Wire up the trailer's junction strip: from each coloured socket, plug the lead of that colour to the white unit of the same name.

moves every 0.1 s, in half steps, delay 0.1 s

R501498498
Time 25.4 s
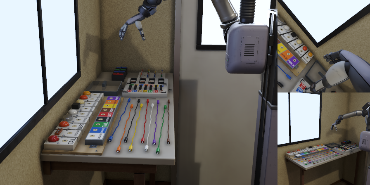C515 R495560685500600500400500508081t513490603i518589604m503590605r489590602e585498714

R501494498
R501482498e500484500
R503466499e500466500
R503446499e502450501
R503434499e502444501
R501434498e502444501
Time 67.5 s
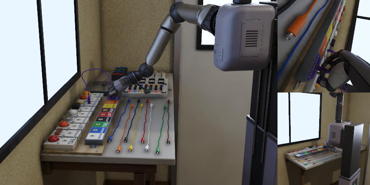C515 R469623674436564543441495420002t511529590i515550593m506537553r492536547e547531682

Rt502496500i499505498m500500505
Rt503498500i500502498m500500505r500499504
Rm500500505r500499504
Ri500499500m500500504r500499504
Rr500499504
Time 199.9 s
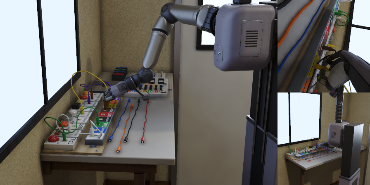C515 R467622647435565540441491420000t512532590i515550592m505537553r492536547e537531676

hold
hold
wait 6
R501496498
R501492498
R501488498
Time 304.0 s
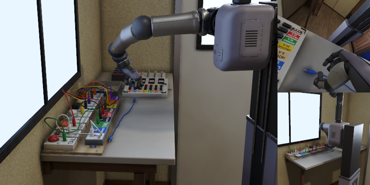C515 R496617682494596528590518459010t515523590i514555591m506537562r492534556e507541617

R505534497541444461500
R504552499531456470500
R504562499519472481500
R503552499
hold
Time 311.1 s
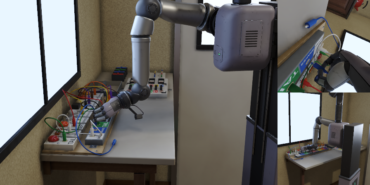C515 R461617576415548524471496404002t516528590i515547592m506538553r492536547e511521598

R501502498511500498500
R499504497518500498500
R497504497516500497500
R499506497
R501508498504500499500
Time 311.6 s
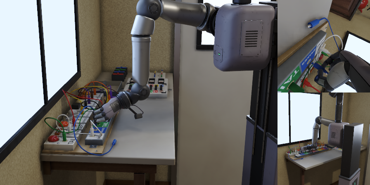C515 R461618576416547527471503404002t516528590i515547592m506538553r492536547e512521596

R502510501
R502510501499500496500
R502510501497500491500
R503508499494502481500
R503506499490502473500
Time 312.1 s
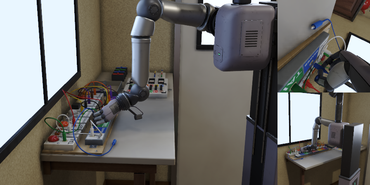C515 R461619576417548528471505404002t516528590i515547592m506538553r492536547e512522595

R502506501487502468500t500505498i501494496
R500504500487502470500t500506497i502493495
R502504501491500478500t501508497i502492495
R502504501t501509496i502491495
Rt501510495i501490494
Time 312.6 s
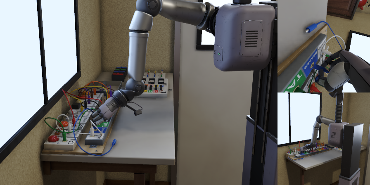C515 R461621576427564525470503405002t515528590i516547592m506538553r492536547e511518600

Rt501511495i501489493
Ri500489493
hold
hold
hold
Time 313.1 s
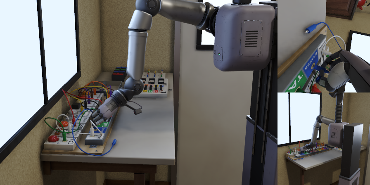C515 R461621576428566524471503404001t513529590i516547592m506538553r492536547e511518601

R501502503493500502500t503513494i503486492
R503506505484500505500t504520488i504480485m500500501r500500501
R502510507481500506500t505524484i506477481
R504512508482500504500i506477480m499500500
R503514505486500504500t505524483m500500499
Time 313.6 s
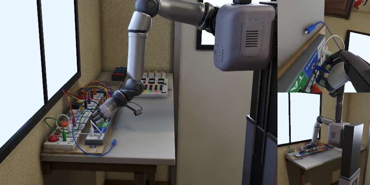C515 R461621576427566520471497404001t513529590i515547592m506538553r492536547e510519604

R503516505491500503500r500500499
R503518503493500502500
R501518504493500502500
R501514504
Rt506524483i506475479
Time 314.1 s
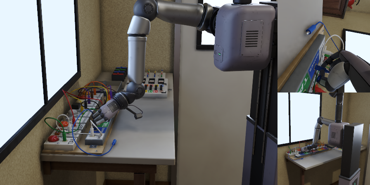C515 R461623576425565515471489405000t512530590i515548593m506538553r492536547e508523607

R501510503505500497500
R500504500510500495500
R501500498513500494500
R501498498512500496500
hold
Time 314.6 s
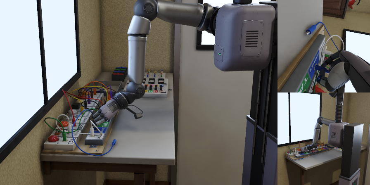C515 R461623576426565516471491405000t512530590i515548593m506538553r492536547e509522606

hold
hold
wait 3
Rt506523485i506476480m500500501r500500501
Rt504513492i503486489m500499504r500499503
Rt502500499i500500496m500500506r500498506
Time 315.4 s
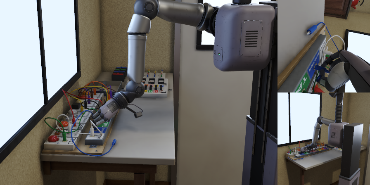C515 R461623576427566518471494404000t513530590i515548593m506538553r492536547e509521605

Rt502493501i499507498m500499508
Rt502492502i499508499r500499505
Rt501492502i499508500m500499503r500499505
Rt500497500i500503500m500500502r500499505
hold
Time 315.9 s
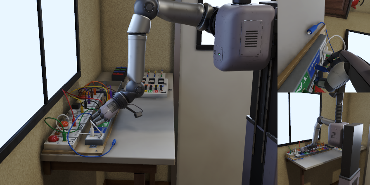C515 R461623576427566518471494404009t515524591i515555591m506536561r492534553e509521605

Rt500501499i500499500
hold
R508490496m499500500
R520472492
R534446488r499501500e513446498
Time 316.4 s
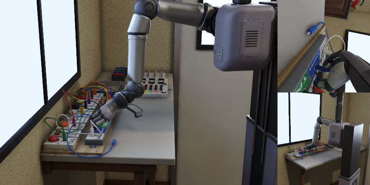C515 R461622576427566518471494404011t515523590i514556591m506536562r492533557e509521605

R546416484r500501499e523418499
R551410473500496494500r500500498e531406502
R554426453500486481500
R550472434501478471500
R538528426502472463500
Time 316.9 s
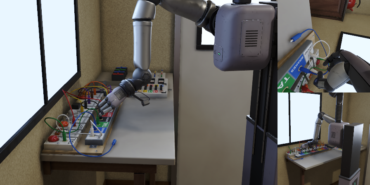C515 R468611574428567518472495404010t515523590i514556591m505536562r492534556e513507605

R525572432501474465500
R515596450501480473500
R508600469499486483500
R505590485
R504574493
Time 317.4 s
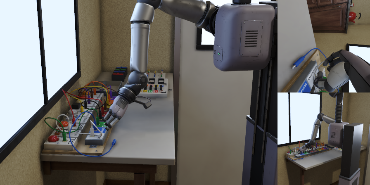C515 R475619561441580508486500401010t515523590i514556591m505536562r492533555e511514603

R503558499
R503542499
R504530499
R506520500
R509510499
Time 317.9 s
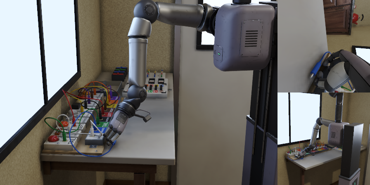C515 R475632560443582506489500401010t515523590i514556591m505536562r492533555e509525602

R513504498
R518500498
R522498497e500500500
R527498496
R531498496
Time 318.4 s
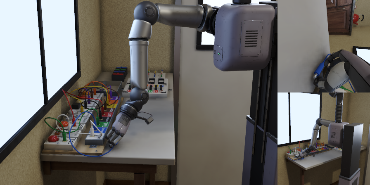C515 R477634560443582506489500401010t514523590i514556591m505536562r492533555e509526601

R531498496
R529500495
hold
hold
hold
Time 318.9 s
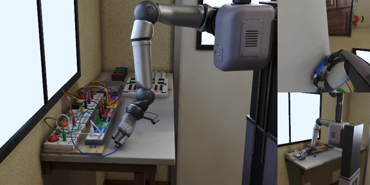C515 R483634559443582506489500401010t515523590i514556591m505536562r492533555e509526600

hold
hold
hold
hold
hold
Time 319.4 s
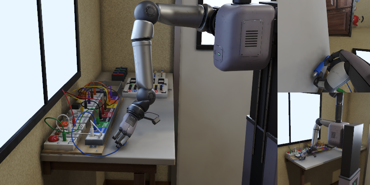C515 R483634559443582506489500401010t514523590i514556591m505536562r492533555e509526600

hold
R502488501
R502474501t500500501
R501450498
R501436498
R501444498
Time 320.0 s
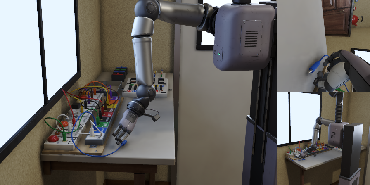C515 R483630559443582506489500401010t515523591i514556591m505536562r492533555e510523600

Rt500500499
hold
hold
hold
hold
R501498503
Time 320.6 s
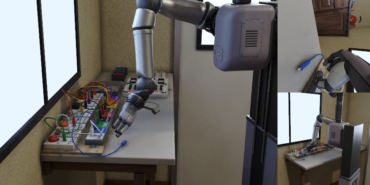C515 R483624559443582506489500401010t515523590i514556591m505536562r492533555e511516601

R502498507500502500500 B500502502
R501498515 B501504503
R502500520 B502506505
R500500525500502500500 B502507506
R499500534500504500500 B502509507
R501498540 B502510508
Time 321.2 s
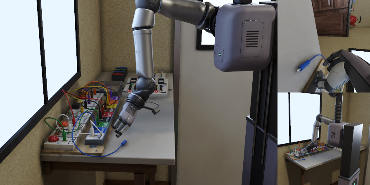C515 R483624558443582506489500401010t515523590i514556591m505536562r492533555e510516599

R501498547500506500500 B502512509
R502500551 B503513510
R500500557500506500500 B503514510
R501500559502506501500e494498544 B503514511
R499500565500506500500 B503515512
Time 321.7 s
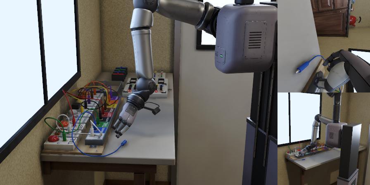C515 R483624558443582506489500401010t515523590i514556591m505536562r492533555e508515596

R502498568500506500500 B504516513
R502498570500506500500 B504517513
R502498570500508500500 B504517513
R501500572 B504518514
R500498574500508500500 B504517514
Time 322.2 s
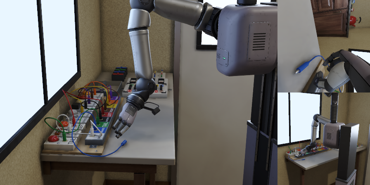C515 R483624557443582506490500401010t515523590i514556591m505536562r492533555e506515593

R501498572 B503517513
R501498572502508501500 B503516513
R502498570502508501500 B503517513
R501500566 B504516512
R500500561500506500500 B504515511
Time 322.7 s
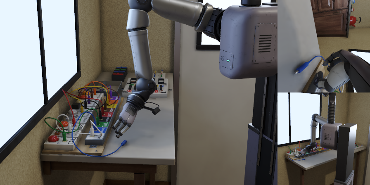C515 R483624557443582506490500401010t515523590i514556591m505536562r492533555e505514589

R499500559500506500500 B503513511
R500500557500506500500 B502512510
R502498551500506500500e504498537 B502511509
R502498545e504498537 B503510508
R500498538500504500500 B502509507
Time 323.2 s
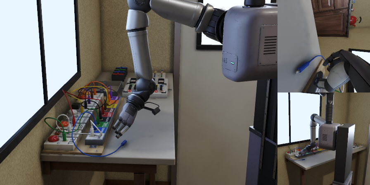C515 R483624558443582506489500401010t515523590i514556591m505536562r492533555e504514586

R500498532 B502507505
R500498525 B501506504
R502498520500502500500 B501504503
hold
R503498505
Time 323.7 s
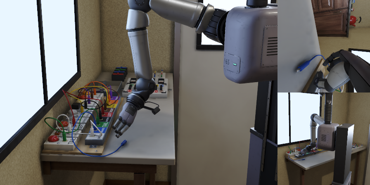C515 R483624558443582506489500401010t515523590i514556591m505536562r492533555e504513586

R501500503
hold
hold
hold
R503498499505490491500
R503498497511478480500
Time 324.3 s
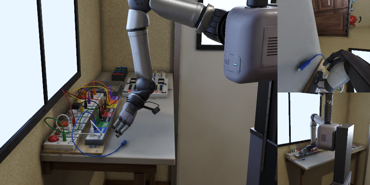C515 R483624559443582506489500401010t515523590i514556591m505536562r492533555e504513586

R503496497519464468500
R505496497524454460500
R504496499530448455500e508468469
R501498503532446454500e503480415
R501498504534446455500
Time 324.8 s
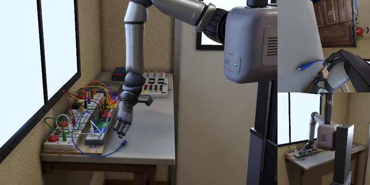C515 R485624558459591504513510401010t515523590i514556591m505536562r492533555e506508585

R506498502534446450500
R508498501534446448500
R510496501534446448500
R510498501534444448500
R511498499534444450500
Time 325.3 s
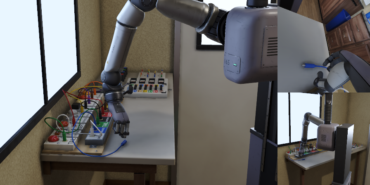C515 R485625559486598514552520417010t515523590i514556591m505536562r492533555e507511559

R511498499532444450500
R509498499532446450500
R509498499531448451500
R507498498530450455500
R507498498524458461500
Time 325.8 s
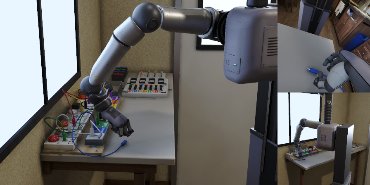C515 R487624560509593535584512446010t515523590i514556591m505536562r492533555e509526545

R507498498518468472500
R504498499512480483500
hold
hold
hold
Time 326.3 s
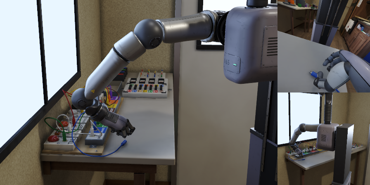C515 R488624560517586549594500466010t515523590i514556591m505536562r492533555e510536542

hold
R502520501
R502542501498500499500
R502550501
R502546501
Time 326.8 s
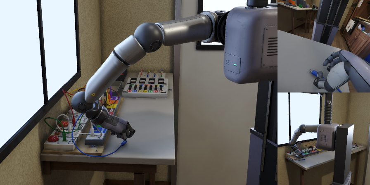C515 R488627560517585549594500467010t515523590i514556591m505536562r492533555e510539543

R502536501
R503530499
R503522499
R503516499
hold
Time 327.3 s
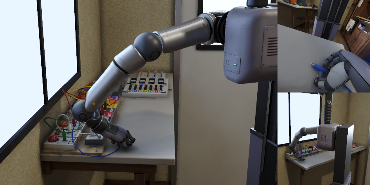C515 R488634560518586548594499467010t515523590i514556591m505536562r492533555e509546545

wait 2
Rt500500501
Ri500499501
Rt499500501
hold
Rt499505500i500495500
Rt500505500
R502502501i501495500
